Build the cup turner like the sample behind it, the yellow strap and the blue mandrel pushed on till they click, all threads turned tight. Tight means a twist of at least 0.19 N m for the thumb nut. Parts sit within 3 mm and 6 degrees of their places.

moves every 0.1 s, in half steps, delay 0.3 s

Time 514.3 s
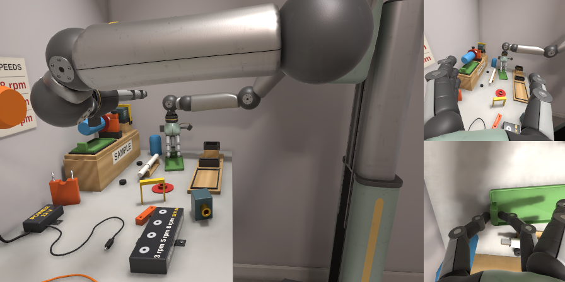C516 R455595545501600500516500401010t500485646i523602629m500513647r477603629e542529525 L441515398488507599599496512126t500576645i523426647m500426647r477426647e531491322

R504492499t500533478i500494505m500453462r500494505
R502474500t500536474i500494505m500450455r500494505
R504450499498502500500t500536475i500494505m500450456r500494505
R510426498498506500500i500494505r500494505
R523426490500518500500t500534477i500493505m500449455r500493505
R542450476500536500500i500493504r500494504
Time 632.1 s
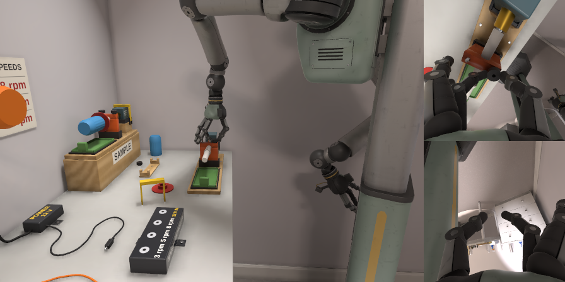C516 R642631476560578480546487588025t500478645i523602629m500521646r477601631e675530481 L504570512499600500594501534020t500519644i523422645m500482646r477415643e491451455

L501486497500502500500t500502500i500495498m500498500r500497498
L501468497t500507500i500490495m500493500r500492495
L501448497t500509500i500484491m500492500r500487492
L501438497t500507501i500485491m500495501r500490493
L501444497i500487491r500491492
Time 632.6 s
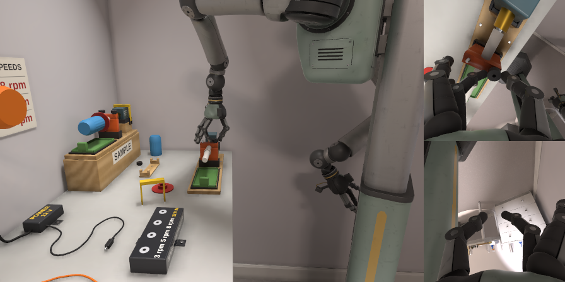C516 R642631476560578480546487588025t500478645i523602629m500521646r477601631e675530481 L504568512499600500594501533025t500522644i523420644m500479646r477415642e491449454

L501460497i500491493r500493494
L502480499r500494494
L501492497i500496496r500493494
L501498497r500496496
Li500498498r500496496
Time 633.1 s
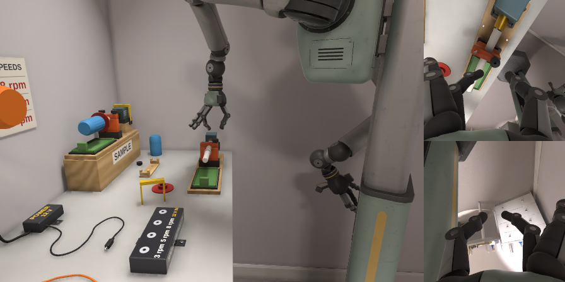C516 R642631476560578480546487588025t500478645i523602629m500521646r477601631e675530481 L504555512499600500594501533039t500529645i523400632m500473647r477402633e490441451

B501500500
Li500497498 B509500500
Li500496496 B523501500
Li500498498 B536502499
B542503499
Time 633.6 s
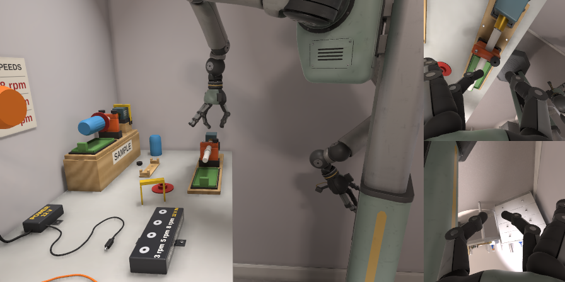C516 R642631476560578480546487588025t500478645i523602629m500521646r477601631e674530482 L504555512499600500594501533039t500529645i523400632m500473647r477398629e489441452

B539503500
B530502500
B514501500
hold
hold
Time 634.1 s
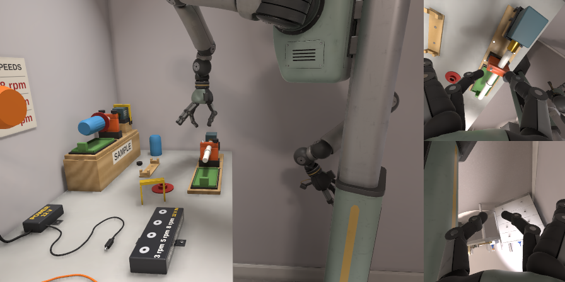C516 R625631487560577480546487588025t500478645i523602629m500521646r477601631e657530492 L486556523499600499594501533039t500529645i523398629m500473647r477397629e473441462

hold
hold
hold
hold
hold
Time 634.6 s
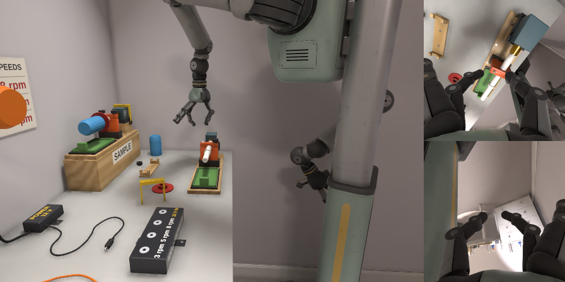C516 R626631486560578480546487588025t500478645i523602629m500521646r477601631e657530492 L487554522498600500594502533039t500529645i523398629m500473647r477397629e473441462

hold
hold
L496498498501488502500t500501500m500499500
L486500499504476502500
L478502499505462504500
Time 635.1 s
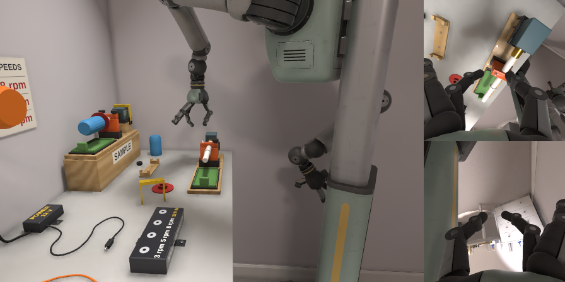C516 R624631487560578480546487588025t500478645i523602629m500521646r477601631e657530492 L486555522499600500594501533039t500529645i523398629m500473647r477397629e472441462

L473502497505452504500
L472500496508448505500
L473498497508448505500
L475500496506448506500
L473500497506448506500
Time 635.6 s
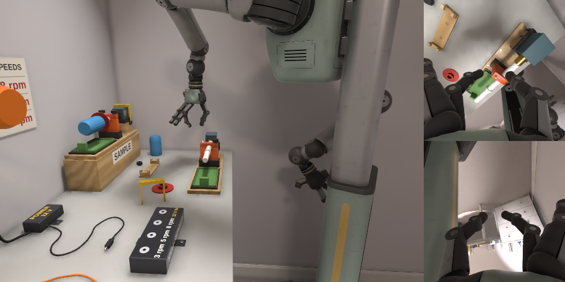C516 R624631487560578480546487588025t500478645i523602629m500521646r477601631e657530492 L481555523496600502580502560040t500530645i523398629m500472647r477397629e469444459

L471500498506448506500
L473500497506448506500
L476500498508448505500
L474500499509448504500
L471500498511448503500
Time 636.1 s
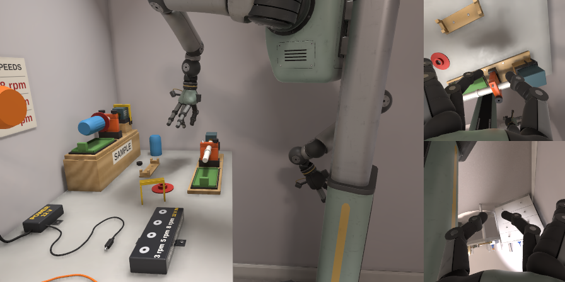C516 R624631487560578480546487588025t500478645i523602629m500521646r477601631e657530492 L473556522489599504541500591040t500530645i523398629m500472647r477397629e466448456

L472500496512448505500
L473500497514448504500
L473500497514448504500
L473500497513448502500
L474500499513450502500
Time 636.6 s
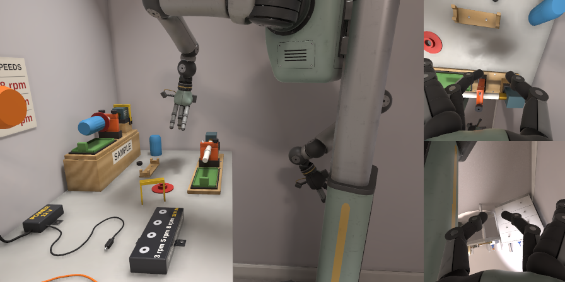C516 R624631487560578480546487588025t500478645i523602629m500521646r477601631e657530492 L465556522483598507494491599040t500530645i523398629m500472647r477397629e463452453

L474500499514450504500
L474500499514448504500e497508495
L473500497513448502500
L473500497514450501500
L473500497517450502500
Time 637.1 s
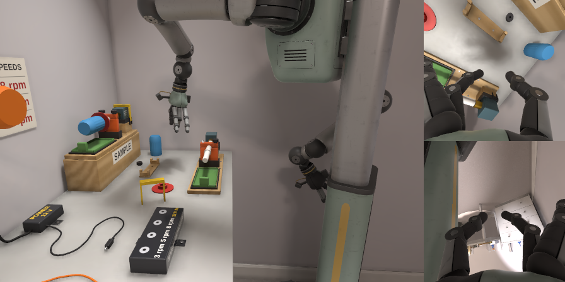C516 R624631487560578480546487588025t500478645i523602629m500521646r477601631e657530492 L458556523477597510448479583040t500530645i523398629m500472647r477397629e461455450

L473500497519450501500
L474500499519450501500
L473500497519450501500
L473500497521450500500
L471500498521450500500
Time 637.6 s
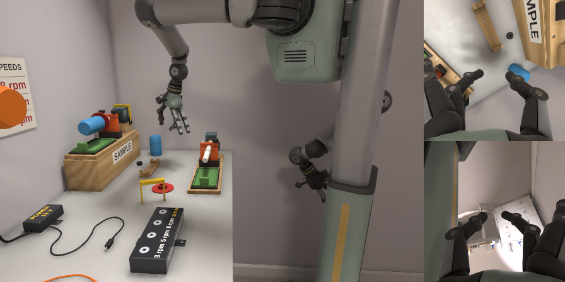C516 R624631487560578480546487588025t500478645i523602629m500521646r477601631e657530492 L450557522471595512417469546040t500530645i523398629m500472647r477397629e460460447

L474500499519452501500
L473502497519452501500
L474500499521452500500
L474500499521452500500
L473500497522452498500
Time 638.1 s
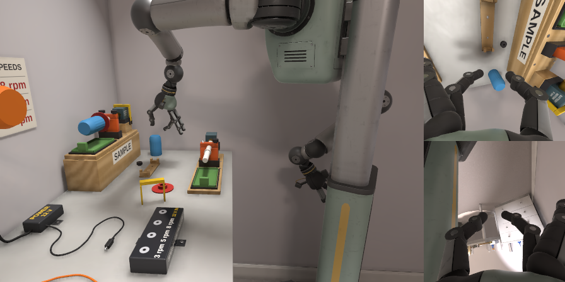C516 R624631487560578480546487588025t500478645i523602629m500521646r477601631e657530492 L442557522465592514406465498040t500530645i523398629m500472647r477397629e458465444

L473500497524452497500e495510487
L473500497527452498500
L474500499527454498500
L474502499526454496500
L473500497526454496500
